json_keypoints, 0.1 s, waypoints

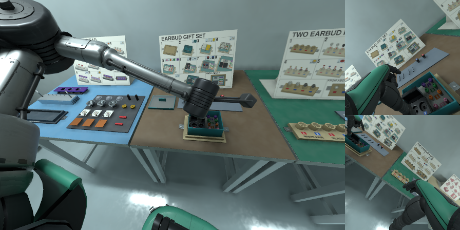R 302 -422 235, 0 0 -100, 98 21 0, 96, tips 15 -12 123, 21 106 124, 4 106 125, -13 107 122, -28 104 102. L 506 76 111, 24 6 -97, -95 -21 -25, 72, tips 15 12 123, 15 -106 124, 6 -43 75, -10 -41 65, -21 -39 60. Base. Camera 172 32 421, 62 30 -72, 36 -93 -8
{"right": {"points": [302.0, -421.9, 354.9, 245.4, -434.3, 234.9, 358.7, -409.6, 234.9], "thumb": [15.1, -12.1, 123.0], "index": [21.1, 105.7, 124.2], "middle": [4.0, 106.4, 125.3], "ring": [-12.5, 106.8, 121.6], "little": [-28.1, 104.4, 102.2]}, "left": {"points": [477.3, 68.5, 226.8, 462.9, 65.8, 99.1, 549.7, 85.3, 122.0], "thumb": [14.6, 12.3, 122.9], "index": [15.2, -105.5, 123.6], "middle": [6.0, -43.4, 74.6], "ring": [-10.0, -40.7, 65.4], "little": [-21.4, -39.2, 59.8]}, "base": [0.0, 0.0, 0.000]}

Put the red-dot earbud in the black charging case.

{"right": {"points": [301.6, -421.6, 355.0, 246.2, -433.9, 234.4, 359.5, -409.2, 235.6], "thumb": [14.9, -12.0, 123.1], "index": [21.1, 105.6, 124.3], "middle": [3.9, 106.3, 125.3], "ring": [-12.6, 106.7, 121.6], "little": [-28.2, 104.3, 102.2]}, "left": {"points": [479.1, 67.7, 227.1, 466.2, 65.3, 99.7, 550.4, 84.2, 122.1], "thumb": [15.1, 8.9, 123.9], "index": [15.2, -101.5, 124.7], "middle": [6.0, -43.4, 74.5], "ring": [-10.1, -40.8, 65.5], "little": [-20.7, -39.3, 59.2]}, "base": [0.0, 0.4, 0.000]}
